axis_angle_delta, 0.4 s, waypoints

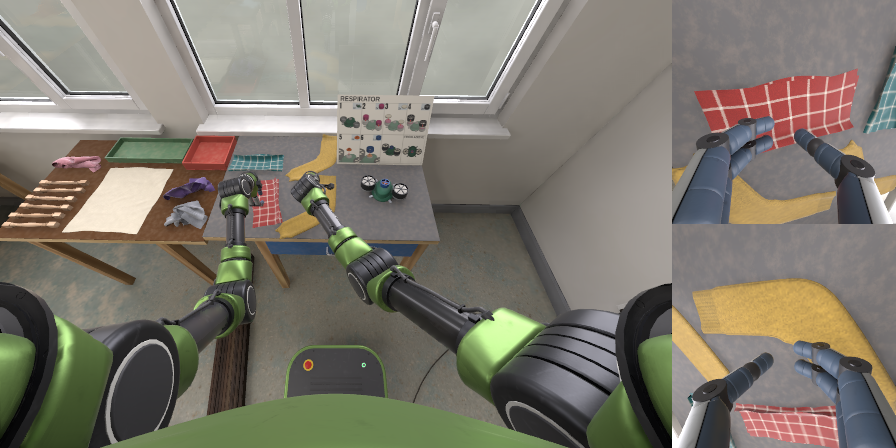R 721 92 837, 27 0 -96, -96 0 -27, 22, tips 0 -20 145, 12 19 146, -12 18 146. L 720 313 837, 28 0 -96, 96 -1 28, 22, tips 0 20 145, 12 -19 147, -12 -19 147. Base. Head 0 57. Camera 104 2 1599, 54 0 -84, 0 -100 0

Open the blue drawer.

right position: -1.0 -0.5 0.0; gripper: 2.9; thumb: 0.0 -0.5 0.0; index: 0.0 0.6 0.0; middle: 0.0 0.6 0.0
left position: 0.0 0.0 0.0; rotation: 0.01 1.00 0.03 0.4; gripper: 2.2; thumb: 0.0 0.1 0.0; index: 0.0 0.0 0.0; middle: 0.0 0.0 0.0
base: 0.0 0.0 0.0
